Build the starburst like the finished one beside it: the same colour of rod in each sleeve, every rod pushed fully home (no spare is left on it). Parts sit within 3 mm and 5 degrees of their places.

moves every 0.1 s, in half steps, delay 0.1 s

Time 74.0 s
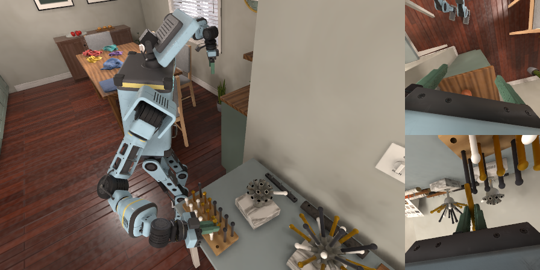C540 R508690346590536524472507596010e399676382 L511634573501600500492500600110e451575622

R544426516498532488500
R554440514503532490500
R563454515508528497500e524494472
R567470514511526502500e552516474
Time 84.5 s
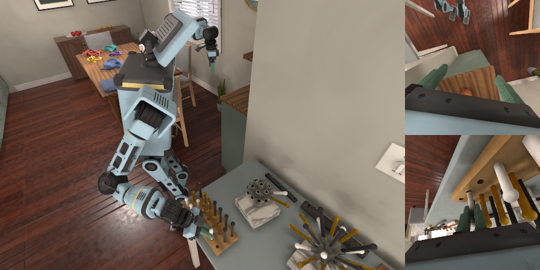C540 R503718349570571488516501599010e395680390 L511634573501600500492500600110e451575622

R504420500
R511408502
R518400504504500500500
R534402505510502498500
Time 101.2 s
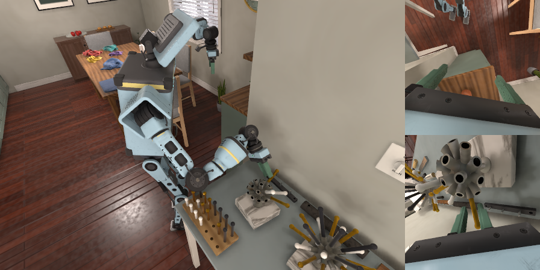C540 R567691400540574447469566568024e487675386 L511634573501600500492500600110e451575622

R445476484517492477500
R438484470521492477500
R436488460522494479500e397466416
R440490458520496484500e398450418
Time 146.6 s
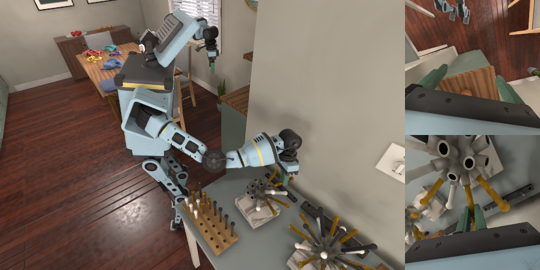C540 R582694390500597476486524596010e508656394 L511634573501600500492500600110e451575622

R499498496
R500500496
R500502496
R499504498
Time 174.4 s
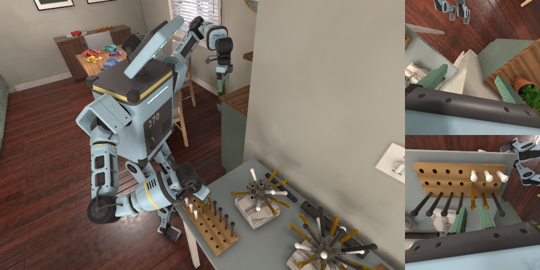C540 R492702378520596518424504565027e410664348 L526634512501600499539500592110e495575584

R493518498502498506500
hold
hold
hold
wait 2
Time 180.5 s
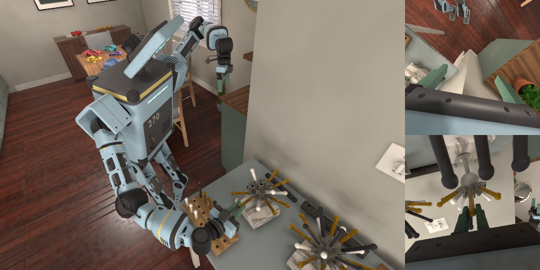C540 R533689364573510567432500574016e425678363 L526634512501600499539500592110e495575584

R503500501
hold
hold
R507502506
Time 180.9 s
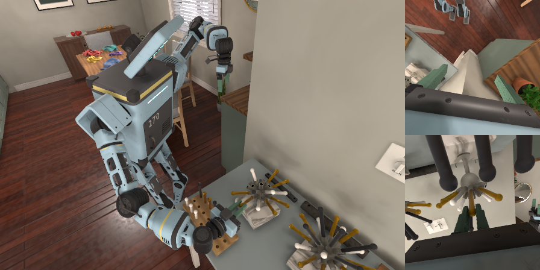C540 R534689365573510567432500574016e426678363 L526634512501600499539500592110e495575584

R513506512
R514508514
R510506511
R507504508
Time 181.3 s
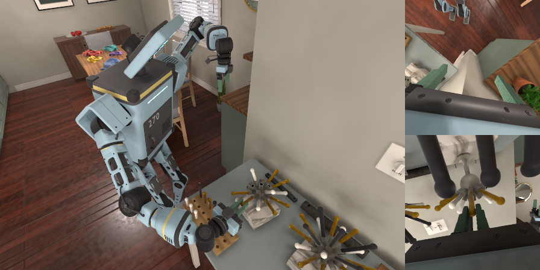C540 R536690367573509567432500574016e427678364 L526634512501600499539500592110e495575584

R509504507
hold
hold
hold
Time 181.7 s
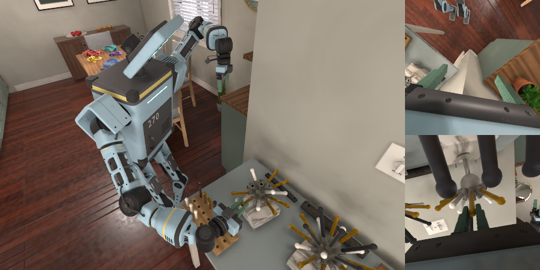C540 R536690366573509567432500574016e428678365 L525634512501600499539500592110e495575584

hold
R508504510500500500511
hold
hold
hold
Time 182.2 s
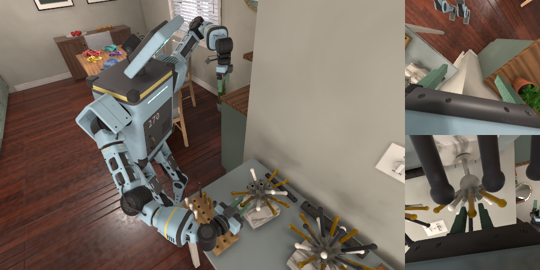C540 R538691368573509568432500573027e429678365 L526635512501600499539500592110e495575584

R488498491
R475498477
R461498470499500503500
R449498465493498505500
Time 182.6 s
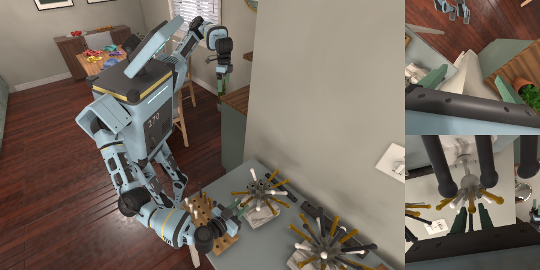C540 R534691365573510567432500574027e427678364 L526634512501600499539500592110e495575584

R440502475488498507500
R435508496481498511500
R428516514475496518500e417486465
R427520521472494521500e416474463
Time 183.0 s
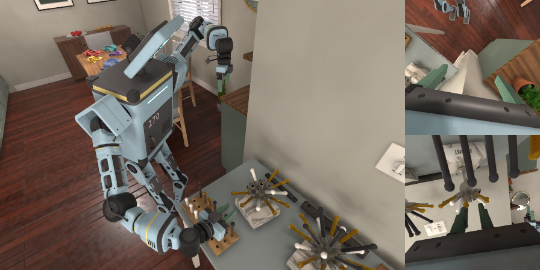C540 R520692362571523566431504572027e414678359 L526634512501600499539500592110e495575584

R425524521472496523500e422468467
R426526519474496522500e428462471
R426528519475496524500
R427530521474496527500
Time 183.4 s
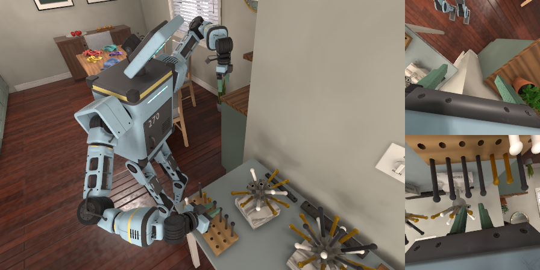C540 R504697366563548561428507569027e396671351 L526634512501600499539500592110e495575584

R429528522474496527500
R430528524475496526500
R429532528478496527500
R433532531478496527500
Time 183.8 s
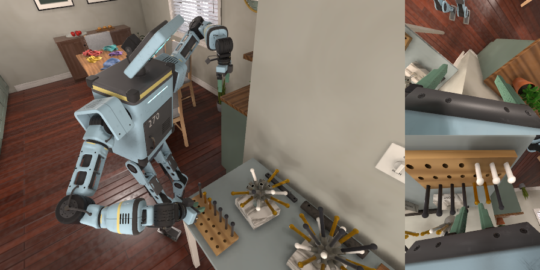C540 R488703371550571551425505566027e385660346 L526634512501600499539500592110e495575584

R443532530479496525500
R457530527482498521500
R473526520488498515500
R486520514493498511500
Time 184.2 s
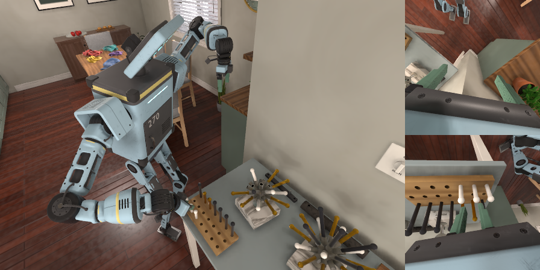C540 R477710377535584540424501564027e381655344 L526634512501600499539500592110e495575584

R496512508496498506500
hold
R500500500
hold
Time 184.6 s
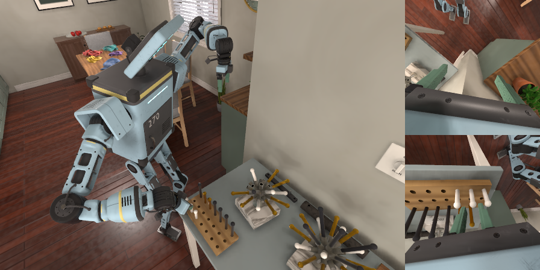C540 R475712379532587538423500564027e383656345 L526634512501600499539500592110e495575584

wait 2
R505512507501500502500
R510526516
R513532517
R512532515498500501500
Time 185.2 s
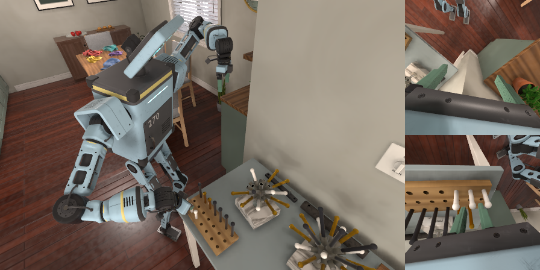C540 R476715380531587539423500564027e384659346 L526634512501600499539500592110e495575584

R509524512
R505516507
hold
hold
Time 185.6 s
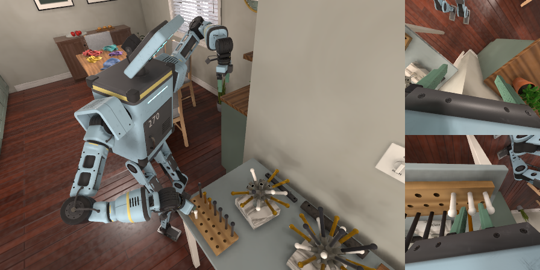C540 R478720383531587538423500564027e386663347 L526634512501600499539500592110e495575584

R500500500500500500473
hold
hold
hold
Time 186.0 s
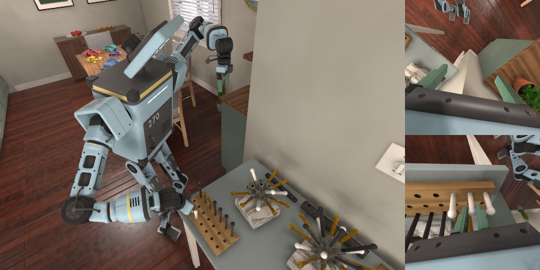C540 R478720383531587538423500564016e387663347 L526634512501600499539500592110e495575584

hold
hold
R500482500
R500464500
R500452500499500498500
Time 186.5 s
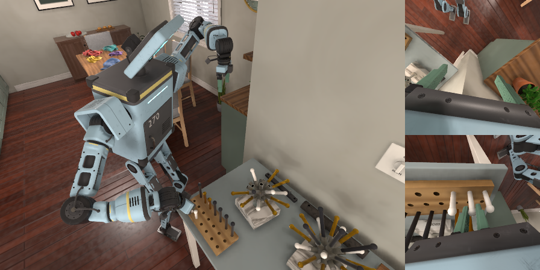C540 R478718383531587538423500564016e387663347 L526634512501600499539500592110e495575584

R503448501498500494500
R505440502496500484500
R508434505493500475500
R516436509491498469500
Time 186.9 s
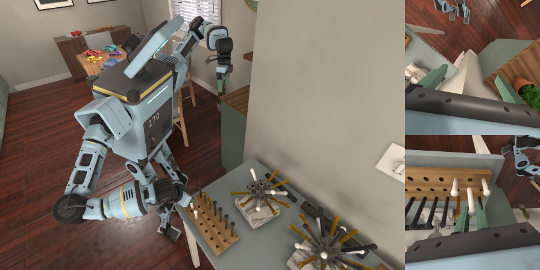C540 R479706383538585536423508564016e385657345 L526634512501600499539500592110e495575584

R525442510489498466500
R535454513489500466500
R542462515488500466500
R549468516487498464500
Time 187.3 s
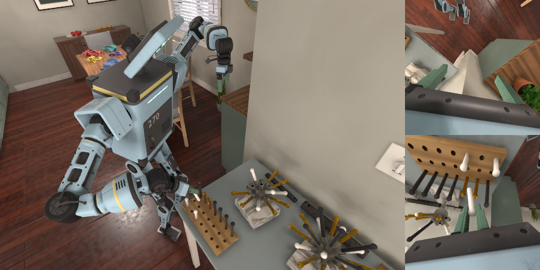C540 R485694386558576529428532561016e381653344 L526634512501600499539500592110e495575584

R553474517487498464500
R556480518487498464500
R560484518487498464500
R563490520486498467500
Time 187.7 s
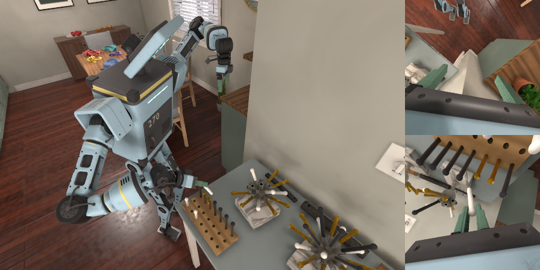C540 R499688390578558523440559554016e385664348 L526634512501600499539500592110e495575584

R567492520486498467500
R566496518485498465500
R564500517486498467500
R561506516486496467500
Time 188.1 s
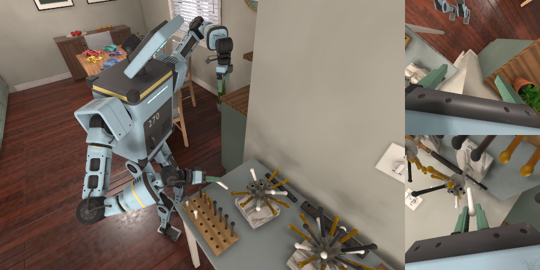C540 R512687394589541520455576547016e391675354 L526634512501600499539500592110e495575584

R558508513486494469500
R550508507488496473500
R537508503490496478500
R526508501493498486500
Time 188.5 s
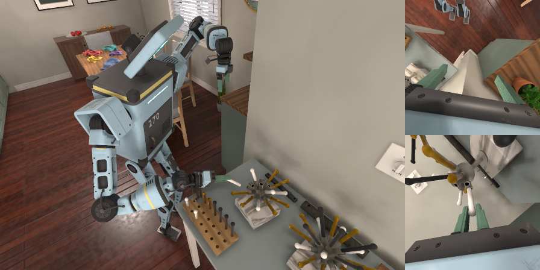C540 R524689396595522521471588537016e398684362 L526634512501600499539500592110e495575584

R516506498495498491500
R508502497
R503500497
hold
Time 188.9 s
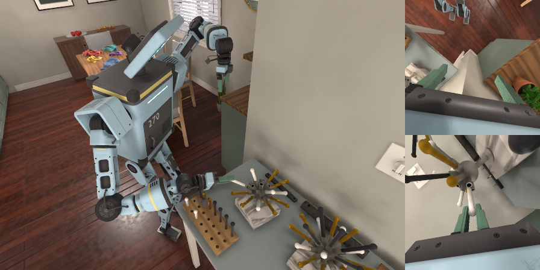C540 R527690396596517521476591534016e401685364 L526634512501600499539500592110e495575584

hold
hold
R506502500501502502500
R512504498
R513506495
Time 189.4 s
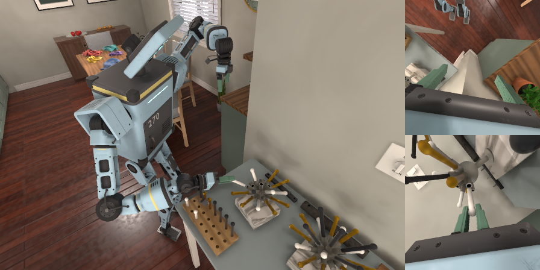C540 R529690396596518521475591534016e402685364 L526634512501600499539500592110e495575584

R511506496
R512504498
R512504498
R511504496
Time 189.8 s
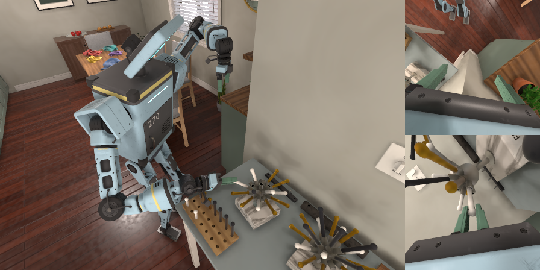C540 R531691395596518520475591534016e404685364 L526634512501600499539500592110e495575584

R511502496
R508502497
hold
hold
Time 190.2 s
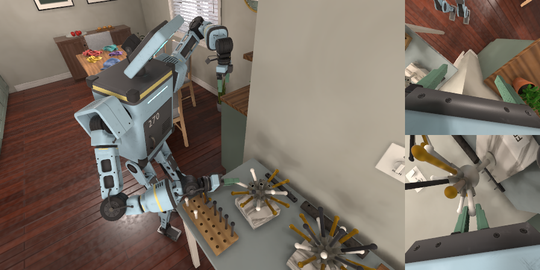C540 R533692394596518521475591534016e406685364 L526634512501600499539500592110e495575584

R508502499
R516506496
R519506495
R517506494
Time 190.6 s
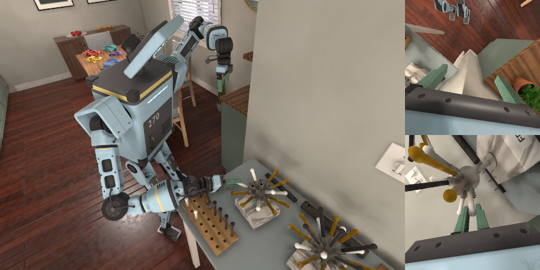C540 R535693394596518520475591534016e408684364 L526634512501600499539500592110e495575584

R509504497
R511504494
hold
hold
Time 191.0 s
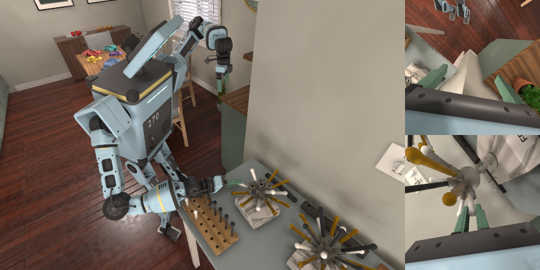C540 R536693394596518521475591535016e409684364 L525634512501600499539500592110e495575584

R511504494499502503511
hold
hold
R501502502
R487498499
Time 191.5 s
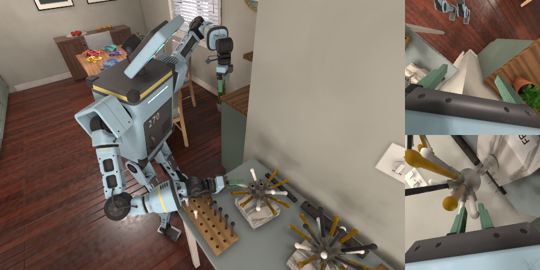C540 R538694393596519520475590534027e410684364 L526635512501600499539500592110e495575584

R468494495
R451492488501500502500
R439490484505500507500
R433490480510500516500
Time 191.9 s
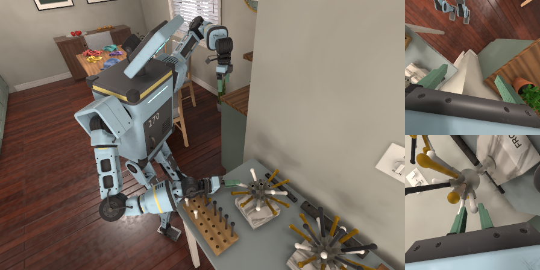C540 R531693392596520520474590534027e404683362 L526634512501600499539500592110e495575584

R432494476515500524500
R434500471517500530497
R437504468520500531500
R441506466520498531500
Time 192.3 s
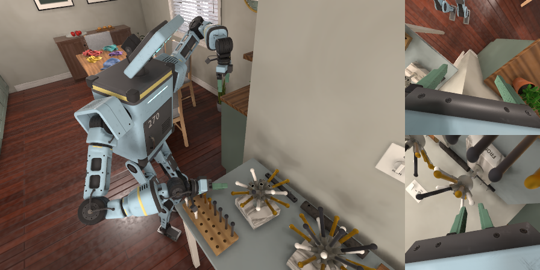C540 R515691386591535523458579545024e390667349 L526634512501600499539500592110e495575584

R443512466520498531500
R444514463522498530500
R445520467524498530500e475432479
R446524464523498528500e473456491
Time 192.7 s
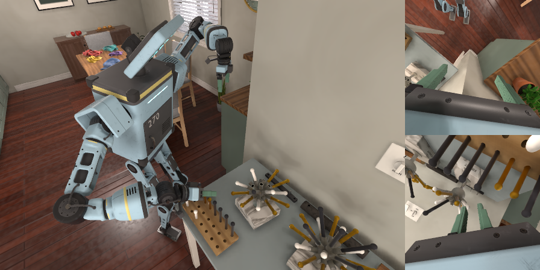C540 R503694379582549530443562554024e386652342 L526634512501600499539500592110e495575584

R448530468525498527500e474480499
R447538471527498528500
R447542473527496526500
R451548477526494525500
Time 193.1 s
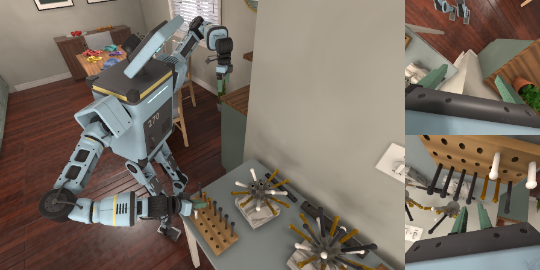C540 R491700371570559540432537563024e380645341 L526635512501600499539500592110e495575584

R455556482526494525500
R462556489525496523500
R471554498521496518500
R484546502516496513500
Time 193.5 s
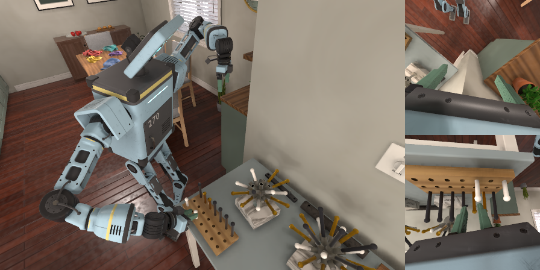C540 R481711367557561555425512565024e379649343 L526634512501600499539500592110e495575584

R494532507510496509500
R500516506504498505500
hold
R500502500501500502500
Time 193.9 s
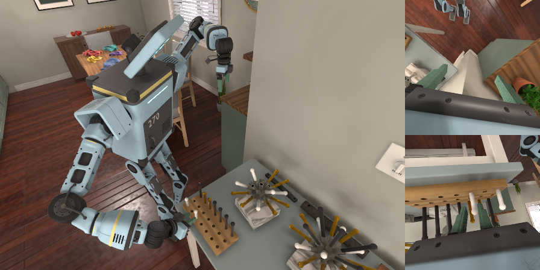C540 R479719368551560561423501564024e382654344 L526634512501600499539500592110e495575584

hold
hold
hold
R508508510
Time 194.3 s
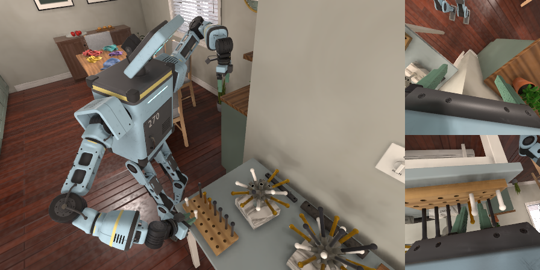C540 R479719368551560562423500564024e382655344 L526634512501600499539500592110e495575584

R516518522
R520524527
R520522525
R515518518
